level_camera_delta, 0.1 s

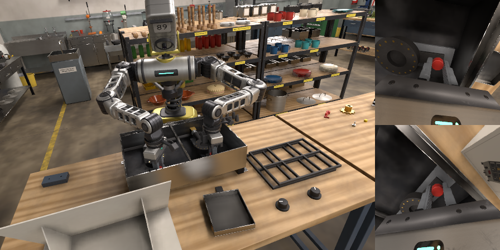R -149 589 693, 0 100 0, -29 0 -96, 26. L 67 588 767, 0 100 0, 25 0 -97, 26. Base. Camera 689, -3 50 87, 100 6 0

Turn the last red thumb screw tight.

R500499501500556500474 L500500499500500500474 B500500500
